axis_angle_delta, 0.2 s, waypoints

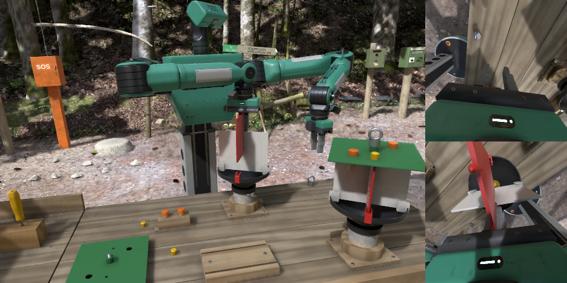R 415 46 1089, 1 -1 -100, -59 -81 0, 4. L 440 348 987, 0 0 -100, 100 -4 0, 32. Base. Camera 1353 -361 1368, -91 28 -29, 30 95 -4

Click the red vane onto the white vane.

right position: 0.0 0.0 -0.3; gripper: 0.0
left position: 0.0 0.0 0.0
